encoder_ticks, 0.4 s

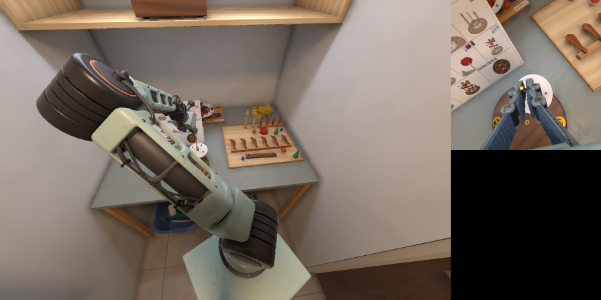R joints -39 44 -52 105 32 24 20, 614 -96 242, 37 -34 -86, -70 -71 -1, 5. Torso joints 435. Base. Camera -13 93 790, 56 -35 -74, -53 -85 0
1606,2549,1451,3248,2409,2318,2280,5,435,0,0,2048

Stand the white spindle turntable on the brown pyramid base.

1450,2560,1406,3297,2409,2323,2352,0,435,0,0,2048
